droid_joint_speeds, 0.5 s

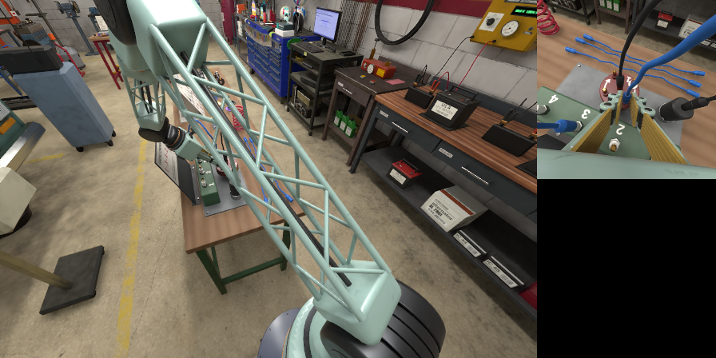R joints -24 50 95 -48 52 135, 843 144 931, 16 -57 -81, -96 -26 0, 18. Torso joints 155. Camera 55 181 1585, 65 -25 -72, -36 -93 0

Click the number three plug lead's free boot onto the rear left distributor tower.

[0.00, 0.07, -0.01, -0.03, -0.04, 0.05, 1.00, -0.001]
